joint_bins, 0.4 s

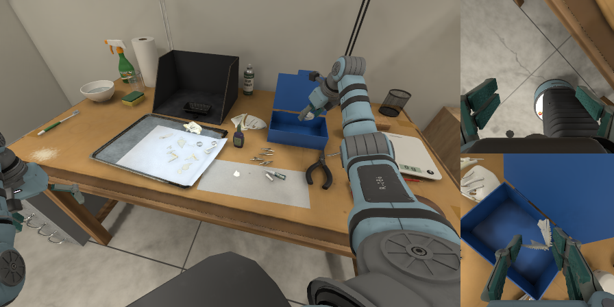R joints 58 52 53 -147 90 -29, 491 -617 101, 45 -19 -87, -9 -98 17, 51. L joints 68 0 46 0 -114 0, 552 212 38, 0 0 -100, 0 -100 0, 120. Torso joints 201. Camera 92 -42 495, 63 -37 -68, -51 -86 0

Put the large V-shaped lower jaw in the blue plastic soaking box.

101 128 130 140 105 133 97 128 128 129 128 128 128 255 128
